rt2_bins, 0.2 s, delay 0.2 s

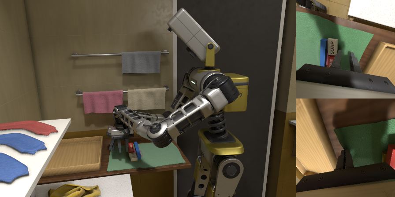R 554 -109 25, 37 6 -93, -92 -13 -38, 2. L 473 12 74, 0 -4 -100, 99 14 -1, 25. Base. Camera 361 1012 571, -2 -97 -23, -100 3 -3

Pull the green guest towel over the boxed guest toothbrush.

0 128 128 128 128 128 128 255 142 134 119 130 128 128 197 128 128 128
